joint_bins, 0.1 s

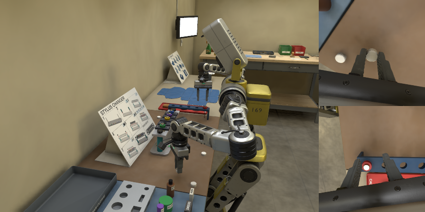R joints 115 99 -99 142 108 -97 -58, 234 -305 151, -3 15 -99, 97 23 0, 45. L joints 107 103 -118 138 -101 86 67, 249 362 48, 0 0 -100, 50 -86 0, 24. Torso joints 403. Base. Camera 63 1332 707, 26 -90 -35, -96 -27 0

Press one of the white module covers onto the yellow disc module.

125 135 126 128 124 128 118 103 128 128 128 128 128 128 128 0 128 128 128 128
